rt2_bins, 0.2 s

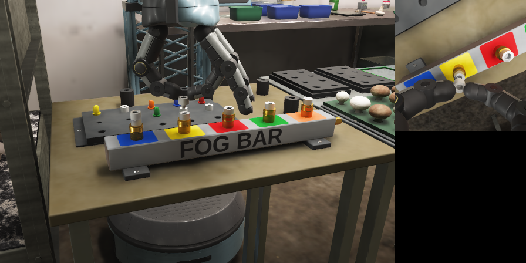R 826 -162 111, 3 3 -100, 43 90 4, 9, tips 0 -18 158, 30 101 174, 0 14 160, -30 100 174. Camera 1384 -299 293, -89 25 -39, 27 96 0

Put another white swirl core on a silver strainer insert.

0 128 128 122 129 127 128 255 128 128 128 128 128 128 128 128 128 128 128 128
